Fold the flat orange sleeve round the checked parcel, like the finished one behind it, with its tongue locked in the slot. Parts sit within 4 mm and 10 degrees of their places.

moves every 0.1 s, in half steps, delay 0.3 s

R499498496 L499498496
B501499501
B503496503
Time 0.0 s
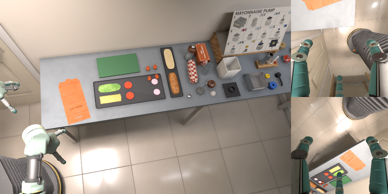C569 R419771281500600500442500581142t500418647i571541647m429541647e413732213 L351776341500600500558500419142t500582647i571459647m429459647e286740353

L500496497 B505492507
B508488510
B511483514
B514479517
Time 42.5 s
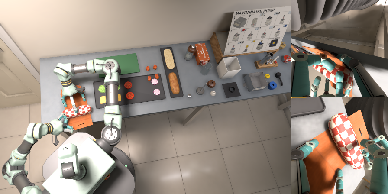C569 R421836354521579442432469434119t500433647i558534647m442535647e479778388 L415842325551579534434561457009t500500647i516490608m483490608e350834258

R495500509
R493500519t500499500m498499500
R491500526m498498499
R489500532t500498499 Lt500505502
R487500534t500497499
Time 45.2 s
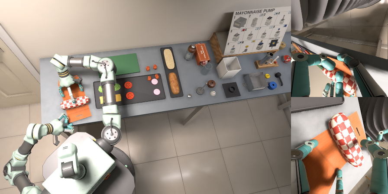C569 R416835369519587454435476428117t500433646i558533647m442533646e475774387 L417842325555576536437565458010t500502647i516490608m483490608e352837257

R507502475541506515500t500502499i498499499m501499499 Lt500500501
R508506479539506515500t500501500i498499500m503498500 Lt500499500
R507510483540506513500t500499499i501501499m498501499
R506512485538504513500t500502500i497498500m504498500 Lt500499499
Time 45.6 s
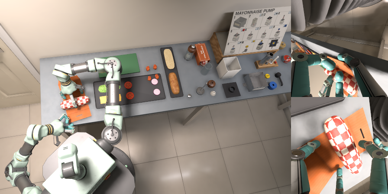C569 R418836364509597477435488425104t500439647i552530648m449530647e482772388 L418842325556574536438567459011t500503648i516490608m483490608e352838256

R503508488526502509500t500507500i490494500m509495500 Lt500498499
Rt500501500i501500500m499501500
hold
Rt500497500
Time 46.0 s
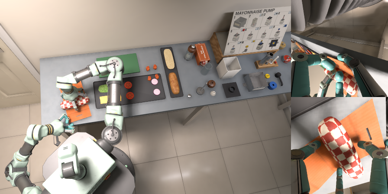C569 R419838362501600499434500425099t500441647i549528647m451528647e484771388 L418842325556574536438567459010t500501647i516490608m483490608e352839256

hold
Ri501501499
hold
Rt500506500i498499500m503498500
Rt500513500i490495500m510494500
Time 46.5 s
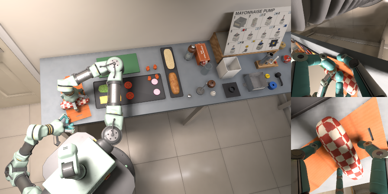C569 R419838362500600500434500425105t500439647i553530647m448530647e484771387 L418842325556574536438567459009t500500647i516490608m483490608e352839256

Ri489494500
Ri490494500m510494500
Rt500503500i490494496m510494495
Rt500503500i490494493m510494493
Rt500509495i501501501m505497496
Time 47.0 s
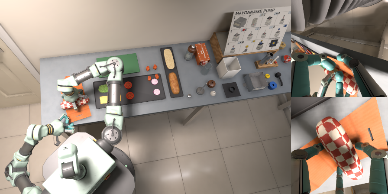C569 R419838362500600500434500425082t500452647i543525647m457525647e484771388 L418842325556574536438567459009t500500647i516490608m483490608e352838256

Rt500501500i496498501m503499501
Rt500502500i490495500m506498501
Rt500503501i483490496m510495500
Rt500506499i485492496m511496498
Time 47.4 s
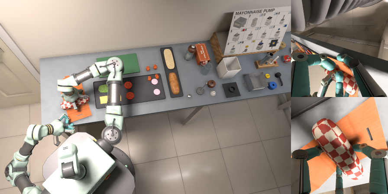C569 R419838362500600500434500425070t500457644i540523645m464520642e484771388 L418842325556574536438567459009t500500647i516490608m483490608e352838256

hold
Rt500506500i487494497m510499499
Rt500505500
Rm510500498
hold
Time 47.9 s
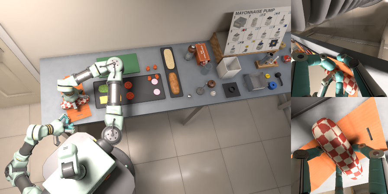C569 R419838362500600500434500425067t500457646i537521645m466517643e484771388 L418842325556574536438567459009t500500647i516490608m483490608e352838256

Rm511500498
hold
R499494496
R499490496m510500498
R503486490
R505488483502498501500t500503500m511500498
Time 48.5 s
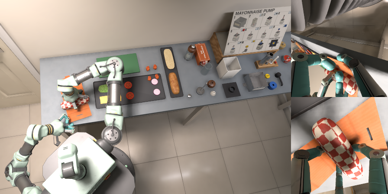C569 R419838362500600500434500425067t500458646i538521645m466518644e484771387 L418842325556574536438567459009t500500647i516490608m483490608e352838256

R508492477
R505498481m511501498
R504500486m510501498
R502502492
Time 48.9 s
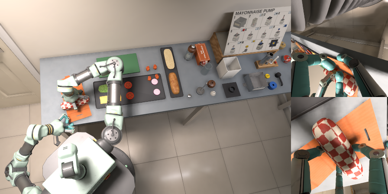C569 R420837360500600501434501425067t500457647i538521645m467518644e484771387 L418842325556574536438567459009t500500647i516490608m483490608e352838256

R501502496
hold
hold
hold
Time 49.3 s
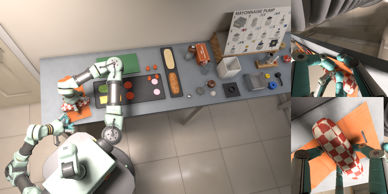C569 R420838359500600501434501425067t500457647i538521645m467518644e483771387 L418842325556574536438567459009t500500647i516490608m483490608e352838256

Ri485494496
R499498498t500502500i489495498m507500499
Rt500501500i496498500m503500500
Rt500499500i501500501m499500501
Rt500498500i502501502m498501503
Rt500496500i502502501m497502503
Rt500495500i503502501m497503502
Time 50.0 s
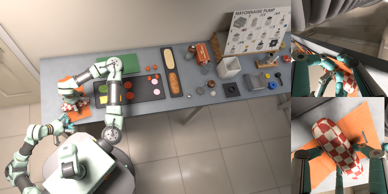C569 R420838359500600501434501425068t500457647i539521645m467518644e483771388 L418842325556574536438567459009t500500647i516490608m483490608e352838256

Rt500488500i509506500m488508501
Rt500489500i509506500m487508500
hold
Rm494504499
Ri501501500
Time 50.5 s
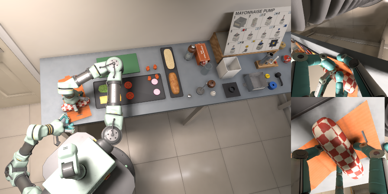C569 R420838359500600501434501425086t500447647i546525647m458524647e483771388 L418842325556574536438567459009t500500647i516490608m483490608e352839256

hold
hold
hold
R501472498t500504500i496498500m504497500 L500496500
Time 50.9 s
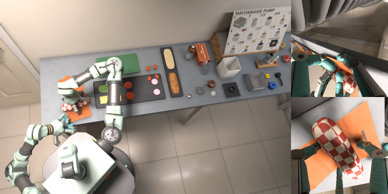C569 R420838359500600501434501425100t500443647i551529647m450529646e483771388 L418842325556574536438567459009t500500647i516490608m483490608e352838256

R501446498t500509500i492496500m508495500
R497420503500496500500t500512500i490495500m511494500 L501496502502498501500
R493412509498492499500t500499500i499500500m502499500 L501496504
R485422523496480499500t500504499i493496499m508496499e496454491 L501496504
R478442535496470499500t500499500i499500500m501500500e492462492 L499496504
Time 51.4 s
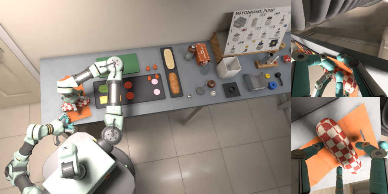C569 R420831359500600501435500424084t500451647i544525647m456525646e484768387 L418842325556574537438567459009t500500647i516490608m483490608e352838256

R471460546494460498500t500505500i495497500m505497500e485470494 L499498504
R467468551494456498500i498499500m500500501 L499498504
R467470553494456500500i496498500m504497500 L499498502
R467472553496456501500i500499500m499500500 L498498499
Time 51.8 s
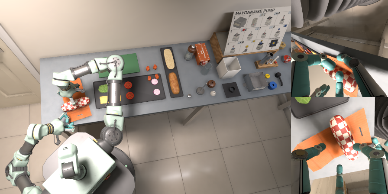C569 R417820365501600498447499415078t500452647i541524647m461523646e483761386 L418842326556574537438567459009t500500647i516490608m483490608e353838257

R467474551496456501500m499500500 L498498499
R468476547496456501500t500501500i499500500m500501500
R472482542494456500500t500504499i495497499m505497499
R476488535493456502500t500502499i499500499m501499499 L501498498
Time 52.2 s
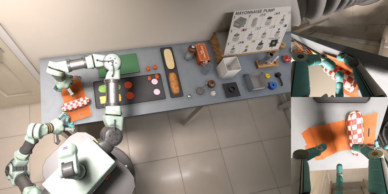C569 R411816374502600495472495404073t500455647i539522647m462522647e479757385 L418842327556574537438567459009t500500647i516490608m483490608e353838257

R480496526491456502500t500504500i496498499m504497499
R482500520491456502500t500500499i501501500m498501500
R483500518489458501500
R483502518489458501500i502501500
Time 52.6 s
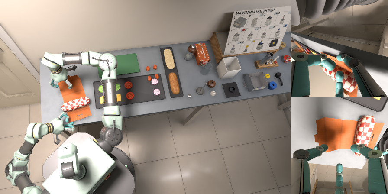C569 R406814381503599490498490400067t500458646i536521646m464520646e475756384 L417842327556574537438567459009t500500647i516490608m483490608e353838257

R483506518489458501500t500499500
R485516517489458503500
R487540517489470501500
R488564520490482499500
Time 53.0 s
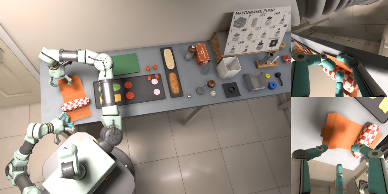C569 R403814385506599485523484404069t500457645i537521646m463521646e469756383 L417842327556574537438567459009t500500647i516490608m483490608e353838257

R488576520490492497500
R491570518
R495546511496500499500
hold
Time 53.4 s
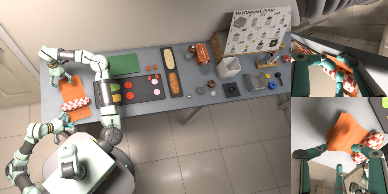C569 R400824388509597479536477410070t500457645i537521646m463521646e464761384 L417842327556574537438567459009t500500647i516490608m483490608e353838257

hold
hold
R503498490500500500500 L501496496
R507498483496500499500t500499501i501500501m499501501 L501496496
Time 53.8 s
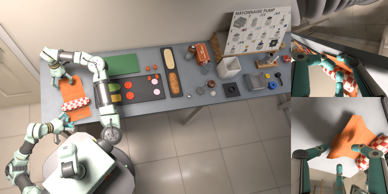C569 R400830390509597477536475410070t500457645i537521646m463521646e462765384 L417842327556574537438567459009t500500647i516490608m483490608e353838257

R509496474495500496500
R513492468491500495500t500498501i502501501m498501501 L501496498
R514490464491500495500m499501500
R515486461488500497500t500496500i503502500m497502500 L498498499
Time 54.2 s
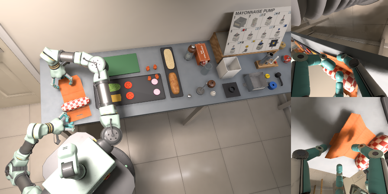C569 R401830388510596475536473411072t500456646i538522646m462522647e463765384 L418842327556574537438567459009t500500647i516490608m483490608e353838257

R518482451488500497500i503502500
R522474444489500495500t500496500i504502500m497502500
R524468436491500495500t500497500i504502500m496502500
R524462434t500497500i504502500
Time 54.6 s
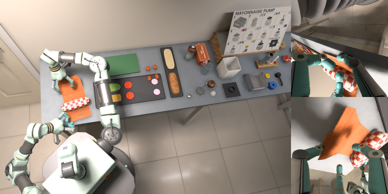C569 R403829382512594469536467413078t500452646i540523647m459523647e465765385 L417842327556574537438567459009t500500647i516490608m483490608e353838257

R527454433t500496500i504503500m495503500
R527446431502500501500t500496500
R530446421508500502500t500494501i504503500m496503500
R534454412511500505500m497502500
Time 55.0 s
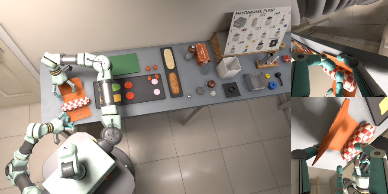C569 R408823371514593466535463414087t500448646i545526647m455526647e470763385 L417842327556574537438567459009t500500647i516490608m483490608e353838257

R537472404515500506500t500497500
R536488406515500506500i502501500
R524484434515500506500
R510470472515502504500e504472493
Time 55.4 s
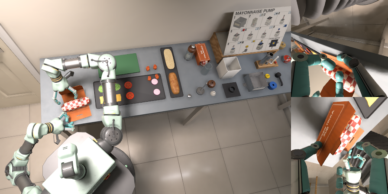C569 R413815357511595472536470412098t500441647i548528647m452528647e476759385 L417842327556574537438567459009t500500647i516490608m483490608e353838257

R495452505517512505500t500502500 L501496498
R485444525518524503500
R482450543518534501500t500502500
R482464559516540500500
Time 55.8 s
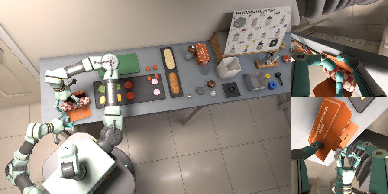C569 R416811350508598481535480409099t500441647i549529647m451528647e478755384 L417842327556574537438567459009t500500647i516490608m483490608e353838257

R479476575515542500500 L501498498
R476484587513544499500
R477490593513544499500
R476496595513544499500
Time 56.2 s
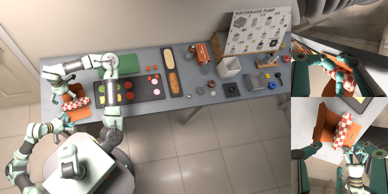C569 R412805360504599490514489402098t500442647i549529647m451528647e478750382 L417842327556574537438567459009t500500647i516490608m483490608e353838257

R478498596510544501500
R479500598510544503500
R482500597510544503500
R480500594508544502500
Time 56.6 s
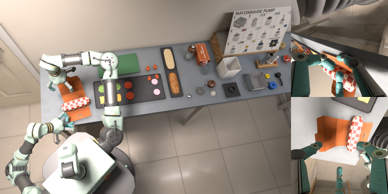C569 R408804377502600495487496401098t500442647i549529647m451528647e477750382 L417842327556574537438567459009t500500647i516490608m483490608e353838257

R483500586508544502500
R485500579508544502500
R488500565508544502500
R491500549505542504500
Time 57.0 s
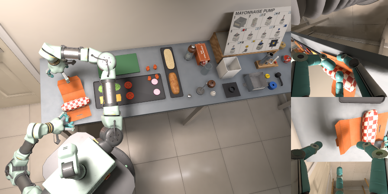C569 R404804394500600499461499408098t500442647i549529647m451528647e473751382 L417842327556574537438567459009t500500647i516490608m483490608e353838257

R494502529503528503500
hold
R500498500502504501500
hold
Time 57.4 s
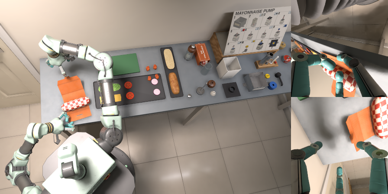C569 R402805404499600502440501420098t500442647i549529647m451528647e470752382 L417842327556574537438567459009t500500647i516490608m483490608e353838257

hold
R490530530t500498500i502501500m497501500
R482566559498502499500t500497500i503502500m496502500 L498498499500502500500
R482600559489502495500t500497500 L498498501
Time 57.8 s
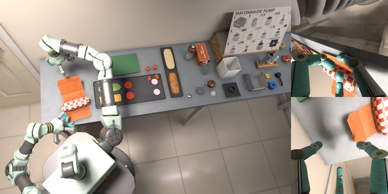C569 R402805405499600503438501421098t500442647i549529647m451528647e470752382 L417842327556574537438567459009t500500647i516490608m483490608e353838257

R489608532479502492500t500497500i503501500m497502500 L496498505
R499596504474500489500
R506578485472500490500t500497500i503501500m497502500 L499496502
R513556466472500490500m498501500
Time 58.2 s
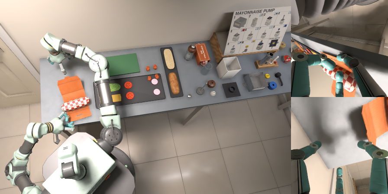C569 R399820414501600497438498422105t500439647i552530647m448530647e462761383 L417842328556574537438567459009t500500647i516490608m483490608e353837258

R518542449474500491500t500497500i503502500m497501500
R521526437481500493500
R525514432t500497500i503502500m497502500
R527504431496500499500t500497500
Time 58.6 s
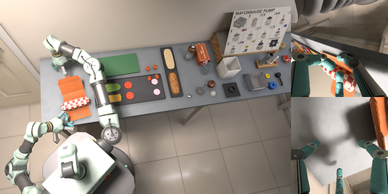C569 R401832409508598480437489423111t500436647i555531647m445532647e456769383 L417842328556574537438567460009t500500647i516490608m483490608e353837258

R527496431494500498500t500497500i503502500m497502500
R525488430487500494500t500496500i504502500m496502500
R525484430479500492500 L499498498
R526486426470500488500t500496500i504503499m497502499
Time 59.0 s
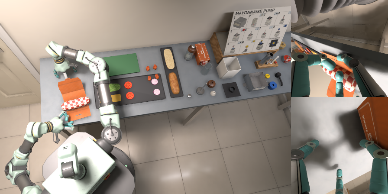C569 R406834398510596475437486423118t500433647i558533647m442533647e465770386 L417842328556574537438567460009t500500647i516490608m483490608e353837258

R529492423462500486500i504503499
R531504417461500485500i505503499
R532514415461500485500
R529512423468500487500
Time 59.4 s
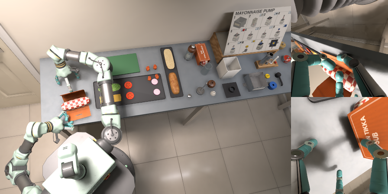C569 R410832385516590460436479426126t500428647i561535647m438536647e468770386 L417842328556574537438567460009t500500647i516490608m483490608e353837258

R525504432477500492500
R521494439487500494500
R519490445494500498500
R517490455 L498492499503500497500
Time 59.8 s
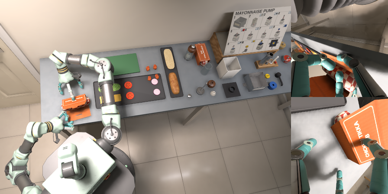C569 R416834372522579443434470431130t500428647i564537646m438536646e470775387 L417842328556574537438567460009t500500647i516490608m483490608e353837258

R513492466i499499500 L498484501507500489500
R508496477 L494476507511500484500
L493472511514500479500
Ri499499500 L489468516514500479500e518528486
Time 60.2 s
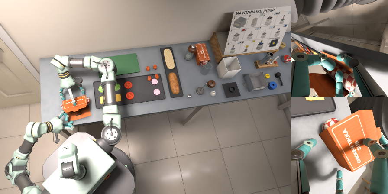C569 R419833364523578441434469432130t500428647i564537646m438536646e474776388 L417841329558572538439569461009t500500647i516490608m483490608e353838257

L488468520514500479500
L487470525514500481500
L484476529511500484500t500498499
R501496496504500501500 L482490528511500484500
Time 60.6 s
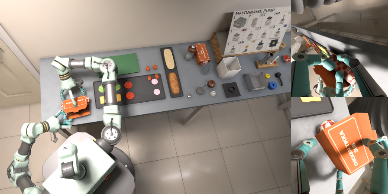C569 R419833363523578441433468432128t500428647i563536646m438536646e475776388 L415836332566562543448579466010t500501647i516490608m483490608e355842255

R501498496506500502500m501501501 L482502528510502486500
L486508519
L493504509504502495500t500502501
hold
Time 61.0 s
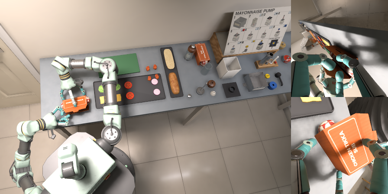C569 R419833363522579442433469432129t500428647i562536646m437535646e475776388 L412833337572552546456585472011t500498646i516490608m483491608e358845255

Lt500502501
Rm502501500
R501498496502500501500 L500498500500502500500
R501496496512508503500 L490500514500510500500
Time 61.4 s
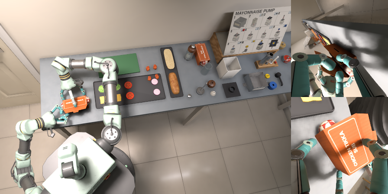C569 R419833363522579443433470432129t500428647i562536646m437536647e476776388 L411834338573549547458587474010t500500646i516490608m483491608e359845254

R504496495523516508500i500500501e533492501 L480502528501516498500
R506496493532516511500 L480502528501514498500
R505498489538508513500 L489502518502508499500
R504498486540502513500 L496504505
R502498486539500511500 L499506498
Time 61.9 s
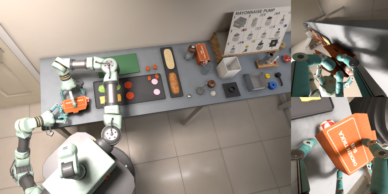C569 R419833363517584449430473433129t500428647i563536647m438536647e481775388 L409834341576549542457587476009t500500647i516490608m483491608e357842258

R503496488539500511500i499501499 L499508496500500500500
R503496488539500511500m500499500 L497508495
R503496490539500511500 L491508493
R503498490537500510500 L482506489
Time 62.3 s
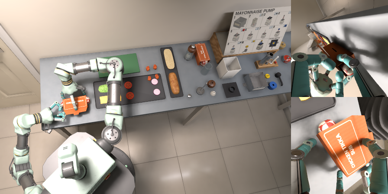C569 R420833362509595469431484430128t500428647i562536647m438537647e484772388 L408835343578548541457588478009t500500647i516490608m483491608e357842258

R502502492533500509500i498498501 L467496483499498504500
R502504492527500507500t500504500i494495501m504498500 L456484478496496507500
R501506496519500505500t500505500 L455460482492492514500
R501506498514500504500m505498500 L465442490488490520500
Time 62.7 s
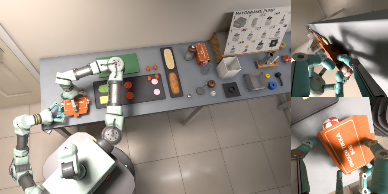C569 R420833361503600491431495428130t500428647i564539645m438536647e485769387 L407837342577549540457587478010t500501647i516490608m483491608e356842256

R499508502510500503500i491495502m506497500 L482430503485488525500
R499510502t500501500 L502430517484486527500
R501512504t500501500i489494503m504498501 L525446530482484528500
R501514504t500496500m502499501 L542468536482482528500
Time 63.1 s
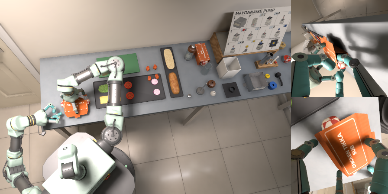C569 R420833360499600501431500428127t500432647i567538644m440534646e485769387 L399831339571557541450582471010t500501647i516490608m483491608e349833257

L548492538482484526500
R501514502 L543504533486486521500
Rt500501500i489495504m505498501 L528506520492492514500
R501510502503500497500t500506501i484492505m510495502 L512504508496496507500
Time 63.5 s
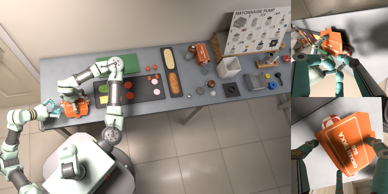C569 R420834361498600502431500427129t500431647i569539643m440534646e485769387 L403823344556572540441569458010t500501647i516490608m483491608e348820269

Rt500507501i483491505m511494502
Rm511494502
R502510501t500502500
R502510501502500499500 L497496495501500498500
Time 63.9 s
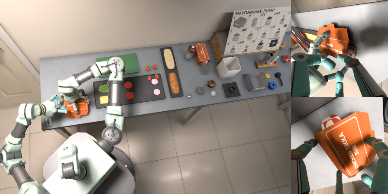C569 R420834361498600502431500427129t500433647i570540643m440534646e485769387 L407824348548579539438562451010t500501647i516490608m483491608e351816274

R503504503497504497500t500497500i486493505m507497502 L481492480504504495500
R504496507489506493500t500493500i490496505m501501502 L461490462507508489500
R506490510484508491500t500488499i496499504m494505501 L446496446511512484500
R504484509480508490500i497500503m493505500 L447506438514516479500e472558422
